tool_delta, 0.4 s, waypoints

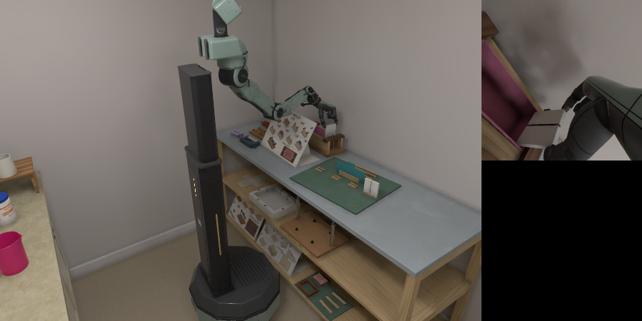R 536 887 2135, 23 87 -43, 89 -1 46, 49, tips 19 10 149, 19 102 150, 8 54 76, -14 51 68. Base. Camera 1080, -2 47 88, 100 5 0

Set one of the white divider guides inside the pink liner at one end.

R508500515500497500485t501516499i501484499m500499501r500499500 B500500500
